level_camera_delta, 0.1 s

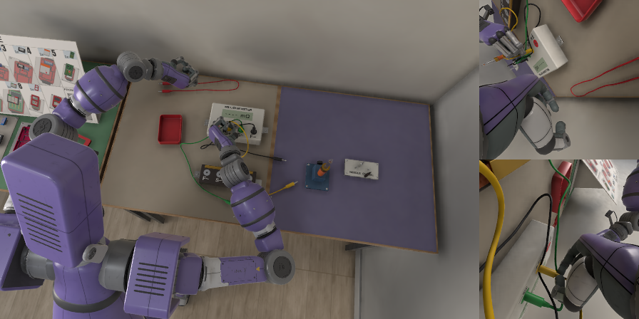R -27 981 478, 40 32 86, -91 -1 42, 0, tips 18 39 105, 19 55 109, 6 43 69, -10 40 61. L -155 920 652, 49 35 80, -63 -49 60, 10, tips 18 -29 107, 18 -65 108, 7 -43 74, -10 -40 66. Base. Camera 1068, 1 94 33, 100 -1 0

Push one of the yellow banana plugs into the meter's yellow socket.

R502513499499500500500t501511494i503486491m500500497r500501498 L501501500t500501500i500500500m500500500r500500500 B500500500
